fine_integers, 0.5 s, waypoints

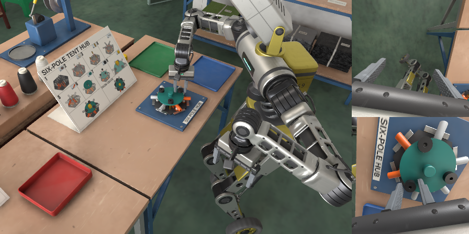R 311 -202 74, 0 1 -100, 99 -17 0, 35. L 271 377 240, 0 0 -100, 60 -80 0, 110. Base. Camera 558 859 997, -15 -68 -71, -98 18 4
31147,-20187,7380,-23988,-20208,-99,3469,27102,37701,24023,29778,9980,-16,11000,0,0,0

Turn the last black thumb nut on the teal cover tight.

31138,-20188,7355,-8620,-30154,-40,3469,27082,37725,24019,29779,9979,-15,11000,1,-2,-1
